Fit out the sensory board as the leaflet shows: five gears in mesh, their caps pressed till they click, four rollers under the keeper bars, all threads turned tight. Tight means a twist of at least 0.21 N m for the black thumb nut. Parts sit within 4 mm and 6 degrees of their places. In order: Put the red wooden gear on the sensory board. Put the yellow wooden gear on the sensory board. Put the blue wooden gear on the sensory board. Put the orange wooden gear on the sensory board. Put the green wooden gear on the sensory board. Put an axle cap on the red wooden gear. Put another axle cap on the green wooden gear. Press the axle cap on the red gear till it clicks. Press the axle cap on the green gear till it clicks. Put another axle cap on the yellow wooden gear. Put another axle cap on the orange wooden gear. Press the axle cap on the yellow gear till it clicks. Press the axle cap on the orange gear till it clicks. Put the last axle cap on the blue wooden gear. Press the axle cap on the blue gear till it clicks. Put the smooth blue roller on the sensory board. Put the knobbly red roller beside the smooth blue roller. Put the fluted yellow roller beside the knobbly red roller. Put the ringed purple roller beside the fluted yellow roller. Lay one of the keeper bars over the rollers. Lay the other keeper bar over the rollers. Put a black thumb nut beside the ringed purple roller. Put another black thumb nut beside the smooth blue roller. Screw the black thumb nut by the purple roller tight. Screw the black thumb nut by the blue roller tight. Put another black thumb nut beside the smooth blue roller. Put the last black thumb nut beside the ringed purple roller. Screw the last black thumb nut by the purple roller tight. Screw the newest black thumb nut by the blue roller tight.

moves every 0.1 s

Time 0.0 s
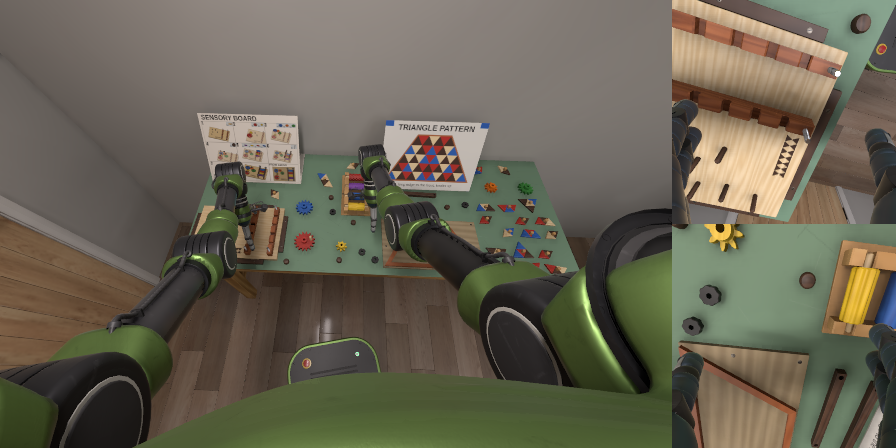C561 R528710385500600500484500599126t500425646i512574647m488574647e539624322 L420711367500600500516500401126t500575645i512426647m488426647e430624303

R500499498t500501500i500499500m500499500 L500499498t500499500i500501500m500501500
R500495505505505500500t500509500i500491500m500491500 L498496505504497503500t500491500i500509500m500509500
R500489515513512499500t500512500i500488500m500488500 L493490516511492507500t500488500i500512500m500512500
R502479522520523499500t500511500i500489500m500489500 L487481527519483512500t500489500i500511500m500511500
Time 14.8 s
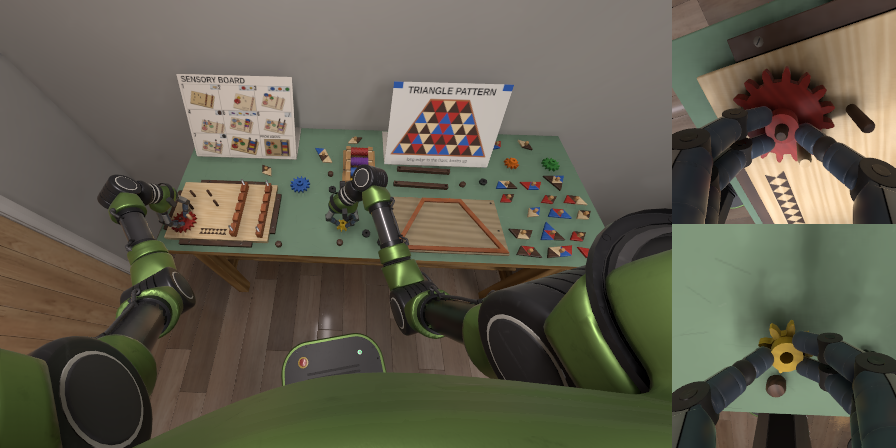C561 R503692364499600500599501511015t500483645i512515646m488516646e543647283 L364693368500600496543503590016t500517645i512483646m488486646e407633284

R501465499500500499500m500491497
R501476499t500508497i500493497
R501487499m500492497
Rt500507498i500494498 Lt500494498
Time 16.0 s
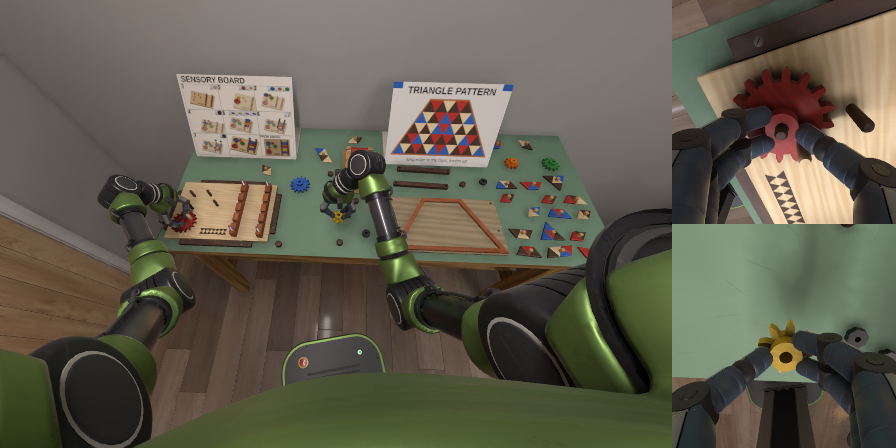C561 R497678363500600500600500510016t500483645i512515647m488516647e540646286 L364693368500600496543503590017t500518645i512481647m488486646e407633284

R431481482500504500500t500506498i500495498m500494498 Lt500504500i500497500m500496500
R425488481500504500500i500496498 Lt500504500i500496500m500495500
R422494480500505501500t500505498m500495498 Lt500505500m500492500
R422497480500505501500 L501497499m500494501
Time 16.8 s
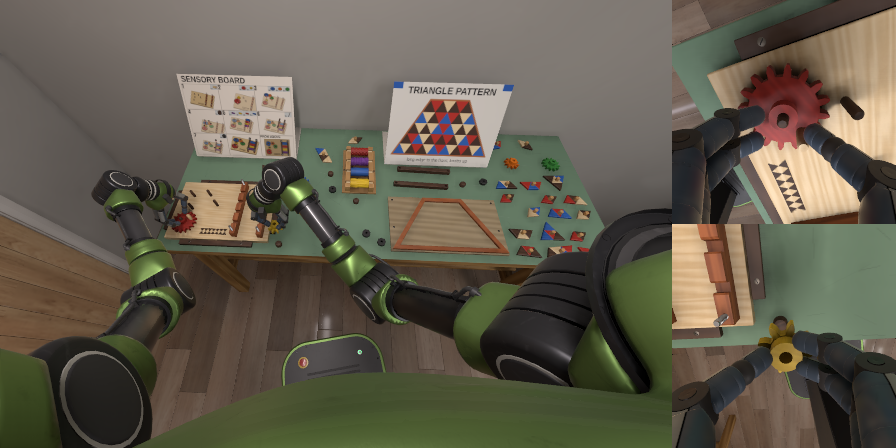C561 R446672351501600499600499500016t500482645i512515646m488516646e520640290 L364687367500600497545503589031t500525645i512477647m488477647e408633284

R438499484 L518453482502523500500
R451499487 L525462476502525500500t500502500
R471499492 L528477474501521499500
R487499496500501501500 L526489475501515499500
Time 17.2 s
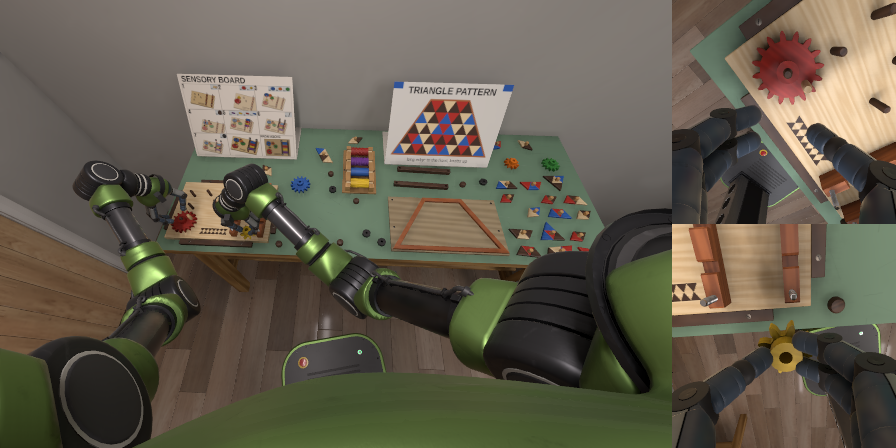C561 R428672346501600500600499498016t500483645i512515646m488516646e510635291 L371674361499600500566501575036t500527646i512474647m488474647e411636280

L518496483
hold
L504499497
hold
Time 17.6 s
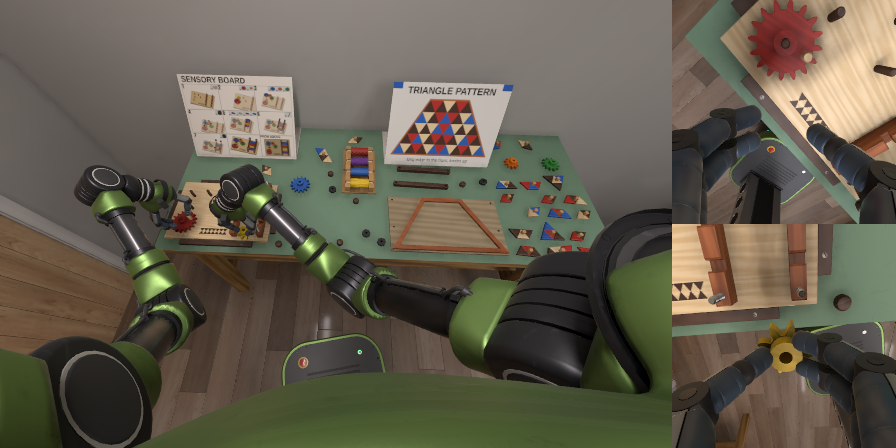C561 R426672346500600500600500497016t500483645i512515646m488516646e509635291 L375673357500600500571500570036t500527646i512474647m488474647e413638277

hold
hold
hold
R502499499
R503499499
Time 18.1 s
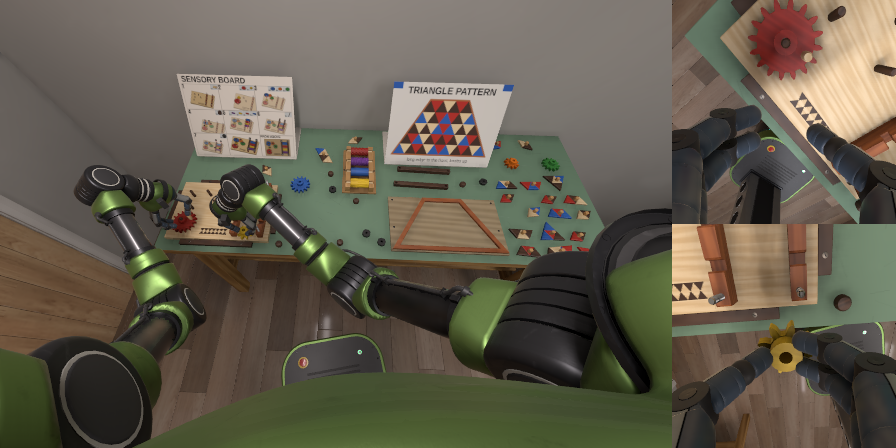C561 R427672346500600500600500497016t500483645i512515646m488516646e509635291 L375673357500600500571500570036t500527646i512474647m488474647e413638277

hold
hold
hold
hold
B505503502
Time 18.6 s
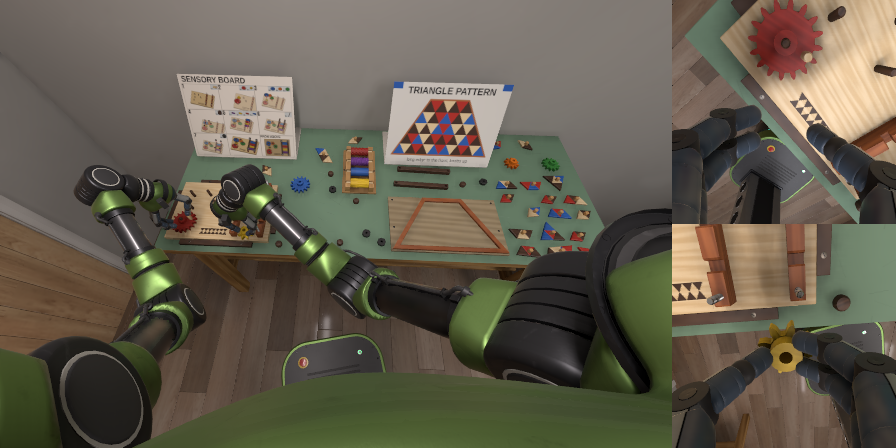C561 R427672346500600500600500497016t500483645i512515646m488516646e510635291 L375673357500600500571500570036t500527646i512474647m488474647e413638277

B514509505
B525515509
B534521512
B543526515
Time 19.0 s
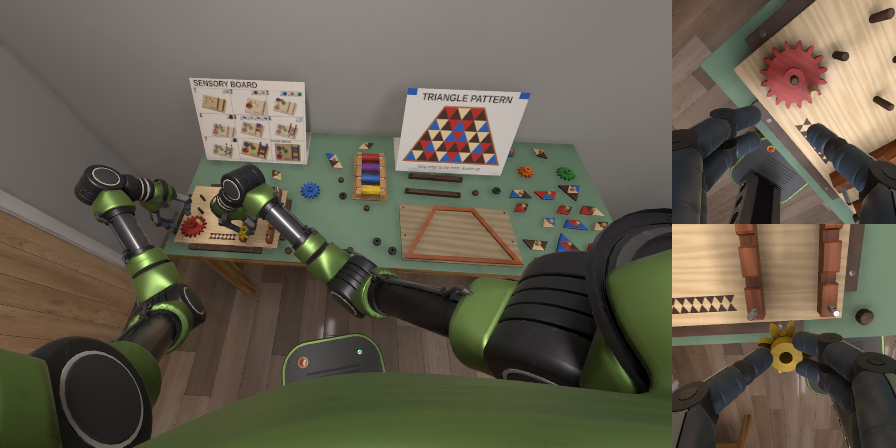C561 R426672347500600500600500497016t500483645i512515646m488516646e510635290 L374673358500600500571500570036t500527646i512474647m488474647e414638277

B549531517
B552533519
B554534520
B554534520
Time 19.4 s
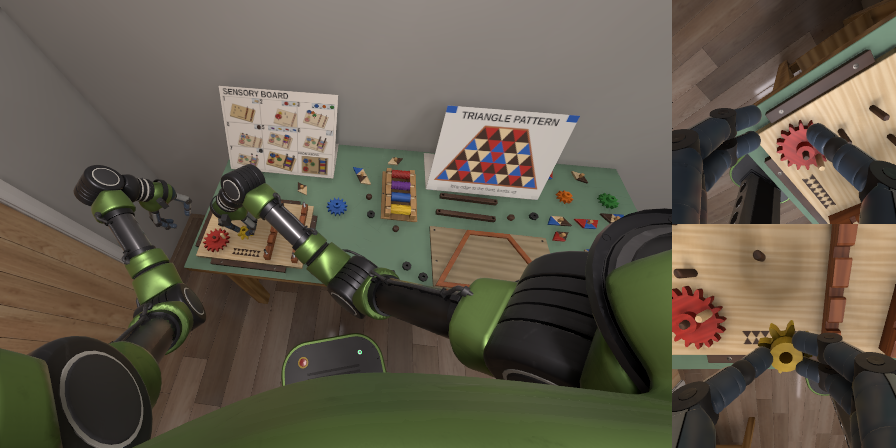C561 R427672346500600500600500497016t500483645i512515646m488516646e512635288 L375673357500600500571500570036t500527646i512474647m488474647e415638275

B551533518
L502499499 B546529516
B541525515
B533520512
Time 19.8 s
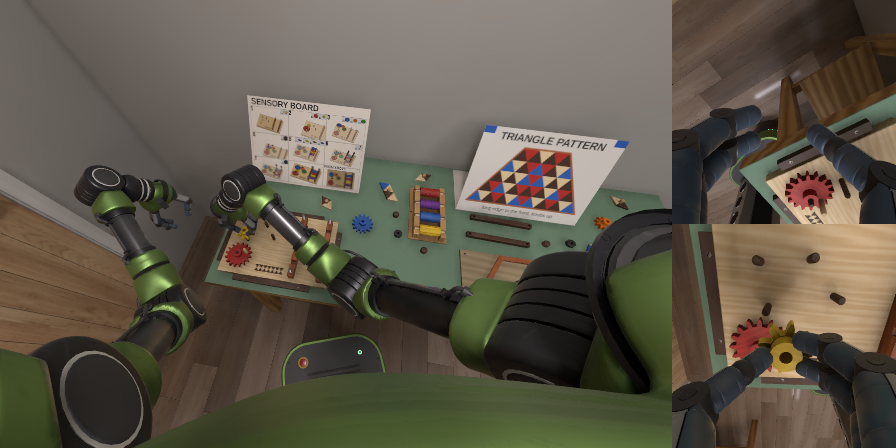C561 R428673346500600500600500497016t500483645i512515646m488516646e512635288 L376674356500600500571500570036t500527646i512474647m488474647e416638275

B523515508
B512508504
hold
hold
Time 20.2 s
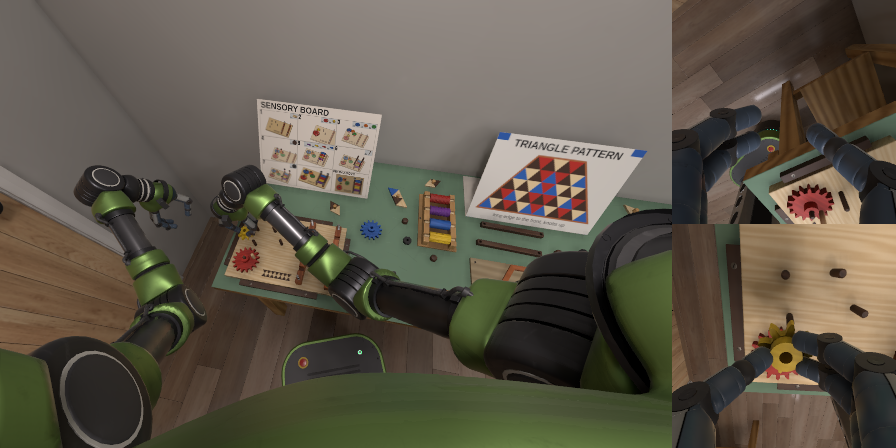C561 R428672345500600500600500497016t500483645i512515646m488516646e511635290 L376673356500600500571500570036t500527646i512474647m488474647e414639276

hold
R500500501
hold
hold
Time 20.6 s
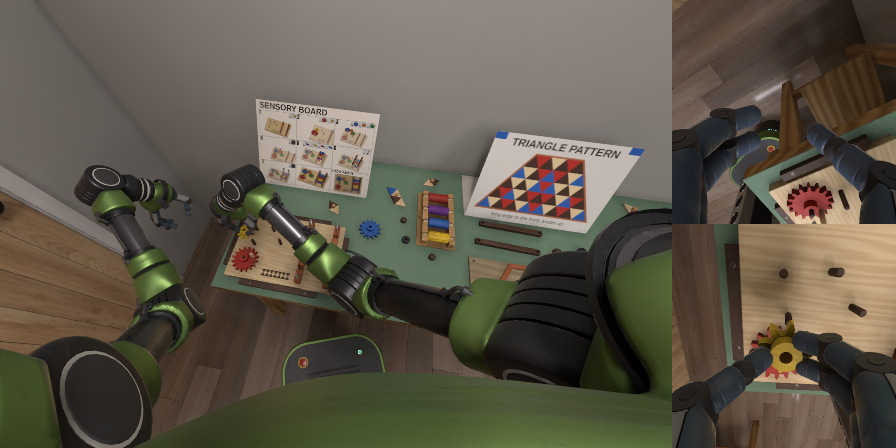C561 R427672346500600500600500497016t500483645i512515646m488516646e509635291 L375673357500600500571500570036t500527646i512474647m488474647e413638277

hold
hold
hold
hold
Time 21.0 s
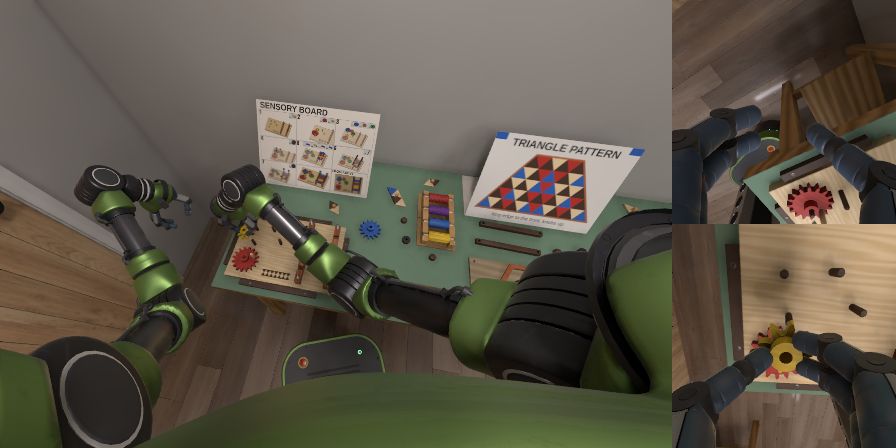C561 R427672346500600500600500497016t500483645i512515646m488516646e509635291 L375673357500600500571500570036t500527646i512474647m488474647e413638277

hold
hold
R502509500
R504519501
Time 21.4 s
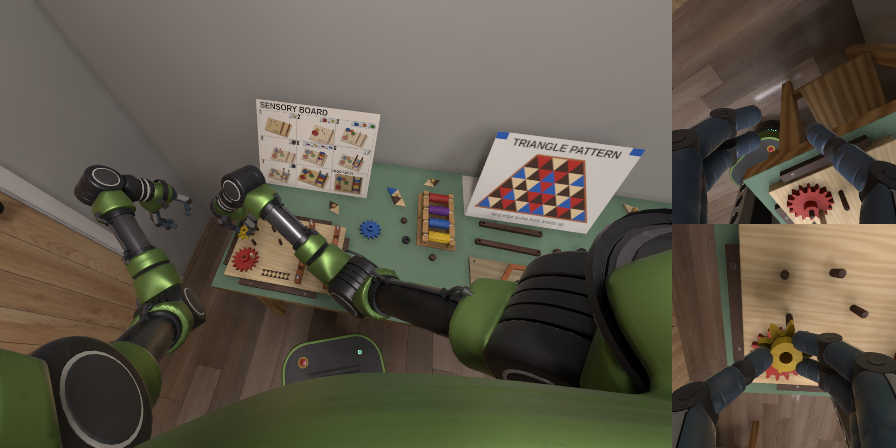C561 R427674346500600500600500497016t500483645i512515646m488516646e510635291 L375673357500600500571500570036t500527646i512474647m488474647e413638277

R505527501
R505526502
R504518501
hold
